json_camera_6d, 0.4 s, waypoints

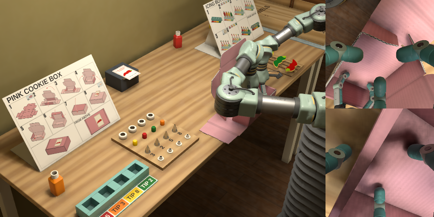R 426 -61 1959, 1 78 62, -63 49 -60, 81, tips 0 -49 147, 42 24 147, -42 24 146. L 333 -28 1745, 1 76 65, -88 32 -35, 46, tips 0 31 133, 27 -15 132, -27 -15 132. Base. Camera 1123, 1 -81 -59
{"right": {"position": [0.426, -0.061, 1.959], "rotation": [0.775, 0.383, -0.503, -0.632, 0.487, -0.603], "gripper": 0.081, "thumb": [0.000, -0.049, 0.147], "index": [0.042, 0.024, 0.147], "middle": [-0.042, 0.024, 0.146]}, "left": {"position": [0.333, -0.028, 1.745], "rotation": [0.470, 0.569, -0.674, -0.883, 0.316, -0.348], "gripper": 0.046, "thumb": [0.000, 0.031, 0.133], "index": [0.027, -0.015, 0.132], "middle": [-0.027, -0.015, 0.132]}, "base": [0.000, 0.000, 0.000]}

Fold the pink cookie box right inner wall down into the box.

{"right": {"position": [0.423, -0.049, 1.959], "rotation": [0.775, 0.377, -0.507, -0.632, 0.483, -0.606], "gripper": 0.081, "thumb": [0.000, -0.048, 0.147], "index": [0.042, 0.025, 0.147], "middle": [-0.041, 0.024, 0.146]}, "left": {"position": [0.262, 0.012, 1.756], "rotation": [0.753, 0.396, -0.525, -0.653, 0.543, -0.528], "gripper": 0.048, "thumb": [0.000, 0.032, 0.133], "index": [0.028, -0.016, 0.133], "middle": [-0.028, -0.015, 0.133]}, "base": [0.000, 0.000, 0.000]}
